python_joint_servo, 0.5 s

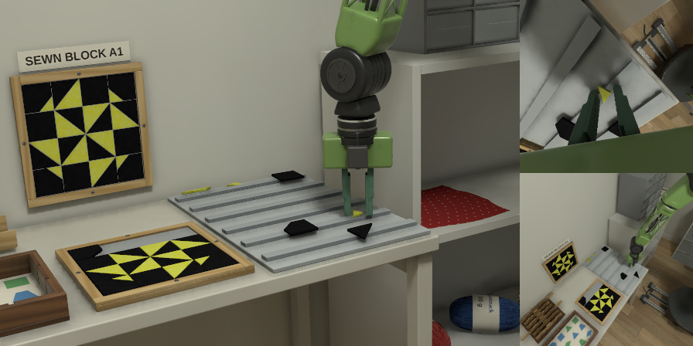R joints 7 41 121 1 18 59, 730 -83 15, 0 0 -100, -92 -40 -1, 24. Torso joints 607. Base. Camera 241 1071 442, 49 -83 -27, -87 -49 -5
arm.servo_j([0.125, 0.713, 2.112, 0.014, 0.313, 1.025])
arm.gripper.move(0.024)
torso.move(0.607)
base.move(0.000, 0.000, 0.000)

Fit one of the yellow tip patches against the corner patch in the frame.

arm.servo_j([0.125, 0.714, 2.112, 0.014, 0.312, 1.025])
arm.gripper.move(0.011)
